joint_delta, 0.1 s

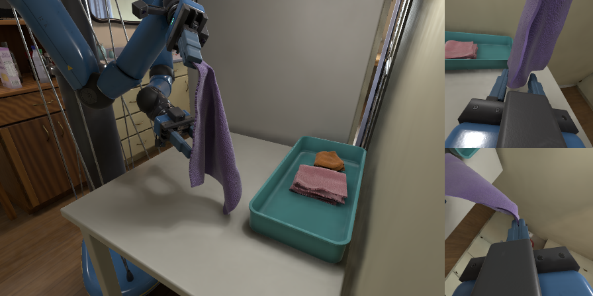R joints -33 15 124 -61 -105 -73, 525 -152 1161, 62 -60 -50, 61 -3 79, 3. L joints -52 -3 98 -55 -44 60, 489 -105 947, 91 -24 -34, -26 -97 0, 44. Torso joints 732. Base. Camera 824 -530 1218, -47 76 -45, 85 53 0

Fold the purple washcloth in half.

R500501500500499501499 L500500501500500499500 B500500500
